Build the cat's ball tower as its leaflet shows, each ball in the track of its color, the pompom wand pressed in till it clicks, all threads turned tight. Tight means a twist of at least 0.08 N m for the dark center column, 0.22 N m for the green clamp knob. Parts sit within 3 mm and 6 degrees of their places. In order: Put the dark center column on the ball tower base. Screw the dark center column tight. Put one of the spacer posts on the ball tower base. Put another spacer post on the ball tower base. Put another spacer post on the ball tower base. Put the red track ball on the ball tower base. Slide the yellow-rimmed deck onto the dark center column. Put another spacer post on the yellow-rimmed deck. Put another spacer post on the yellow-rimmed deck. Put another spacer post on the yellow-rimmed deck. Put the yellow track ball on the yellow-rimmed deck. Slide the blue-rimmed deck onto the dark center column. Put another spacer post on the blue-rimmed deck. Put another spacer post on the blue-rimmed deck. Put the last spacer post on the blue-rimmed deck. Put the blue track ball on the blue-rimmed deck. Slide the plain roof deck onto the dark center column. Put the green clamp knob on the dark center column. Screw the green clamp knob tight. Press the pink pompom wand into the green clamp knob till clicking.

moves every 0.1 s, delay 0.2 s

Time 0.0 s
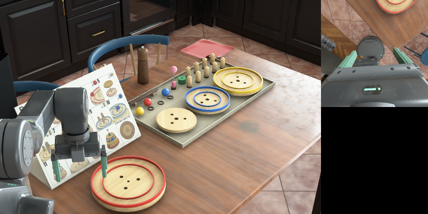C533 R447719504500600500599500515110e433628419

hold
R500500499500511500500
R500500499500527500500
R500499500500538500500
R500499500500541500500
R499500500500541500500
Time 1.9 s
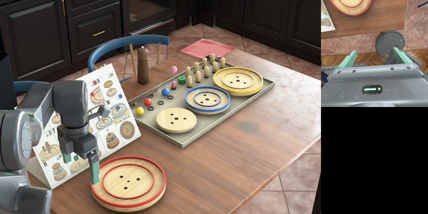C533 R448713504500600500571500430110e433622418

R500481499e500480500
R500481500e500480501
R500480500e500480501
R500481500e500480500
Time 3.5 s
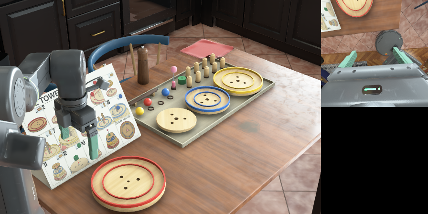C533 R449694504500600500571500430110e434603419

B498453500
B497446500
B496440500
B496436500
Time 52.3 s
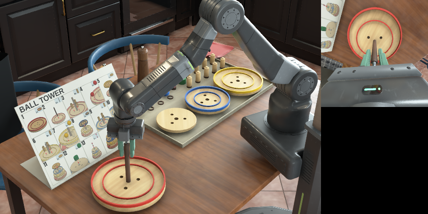C533 R473751568500600500600500500023e544636586

R501500501500444500500
R501499501500444500500
R501499500500445500500
R500499501500445500500
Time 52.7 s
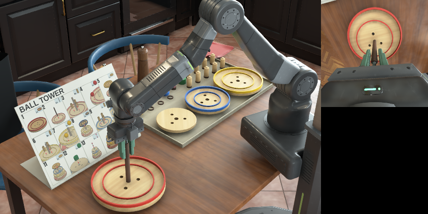C533 R472751568500600500568500574023e544636586

R501500501500445500500
R501500501500445501500
R501499500500445501500
R501499501500445500500
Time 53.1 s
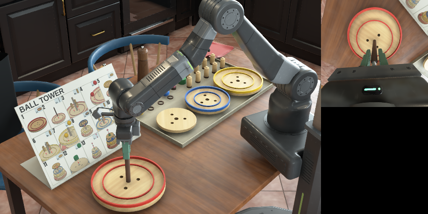C533 R472751568500600499492501600023e544636586

R500499501500445500500
R500500501500444500500
R501499501500444501500
R501499501500445501500
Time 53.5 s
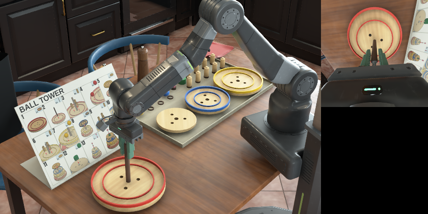C533 R472751568500600499422501562023e544636587

R501499501501445500500
R501500500501445500500
R500500500500445500500
R500499501499445501500
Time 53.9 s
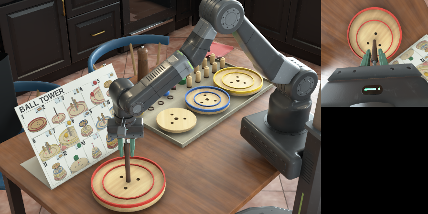C533 R472751568500600500401500485023e544636586

R501499501500445501500
R501499501500445500500
R501500500500445500500
R500500501500445500500
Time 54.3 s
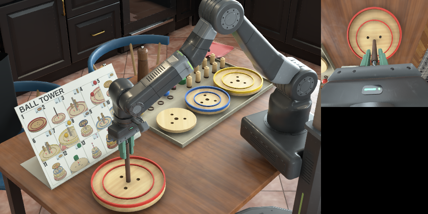C533 R472751568500600500444500417023e544636586

R501499501500457501500
R501499501500478500500
R501499501500494500500
hold
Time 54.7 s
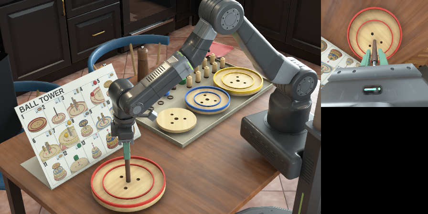C533 R472751567500600500516500401023e544636586

R501500501500501500477
hold
hold
hold
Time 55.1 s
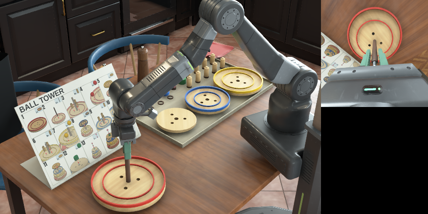C533 R473751568500600500521500402023e544636586

R500499501
hold
R500499501500503500500
R500499501500521500500
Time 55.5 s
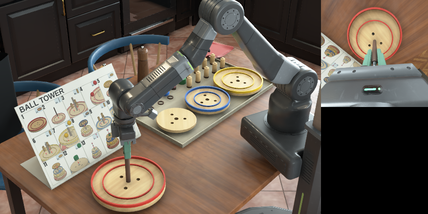C533 R473752567500600500521500402015e544636586

R500499501499541500500
R500499501499550500500
R500499501500552500500
R500499501500552500500
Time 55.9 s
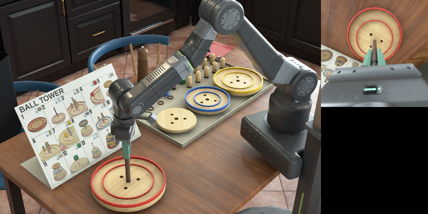C533 R473752567500600500481500402015e544636586

R500499501500552500500
R500499501500552500500
R501499501500552500500
R501499501500552500500
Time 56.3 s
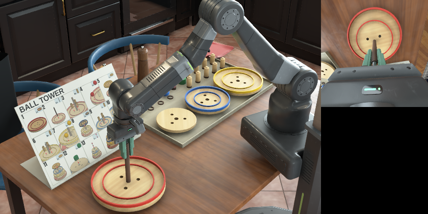C533 R472752567500600500418500443015e544636586

R501499501500552500500
R501499502499552500500
R501499502499552500500
R501499501499552500500
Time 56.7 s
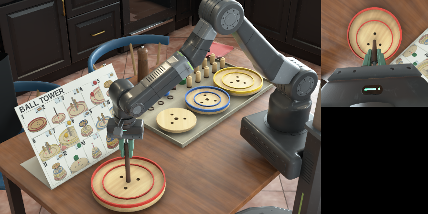C533 R472752567500600500401500517015e544636586

R501499501499552500500
R501499501499552500500
R501499501499553500500
R501499501499553500500
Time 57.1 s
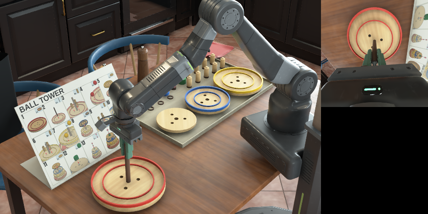C533 R472752567500600500441500581015e544636586

R501499501499552500500
R501499501499552500500
R501499501499552500500
R501499501499552500500
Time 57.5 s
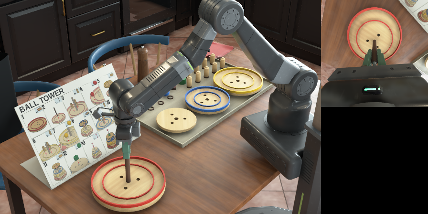C533 R472752567500600500515500599015e544636586

R500499501499553500500
R500499501499553500500
R501500501499552500500
R501500501499552500500
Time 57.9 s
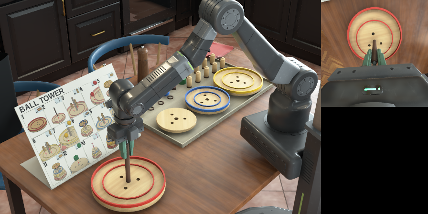C533 R472752568500600500580500560016e544636586

R501500501500553500500
R501500501500553500500
R501500500500549500500
R500500500500531500500
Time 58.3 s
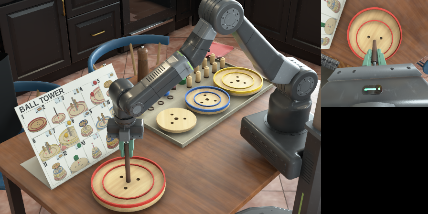C533 R472752568500600500599500487016e544636586

hold
hold
hold
R501499501500517500500
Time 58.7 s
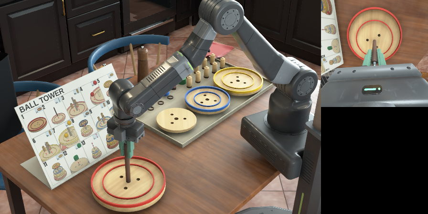C533 R472752568500600500588500452015e544636586

R501499501500531500500
R500499501500524500500
hold
hold
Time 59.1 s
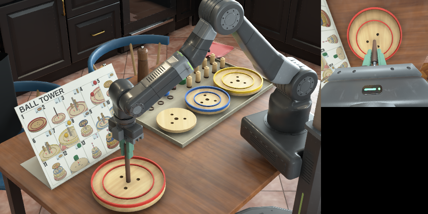C533 R473752568500600500572500431015e544636586

hold
R500499501500500501517
hold
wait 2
R501500501
